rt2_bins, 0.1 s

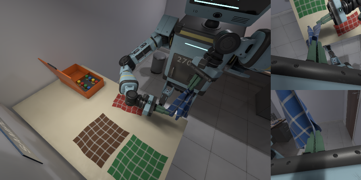R 447 6 267, -22 97 -9, 98 22 -1, 2. L 387 52 443, 23 -13 -97, -50 -86 -1, 3. Base. Camera 855 31 831, -58 -33 -74, -54 84 6

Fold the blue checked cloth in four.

0 127 126 128 126 128 128 255 128 128 127 128 128 129 254 128 128 128
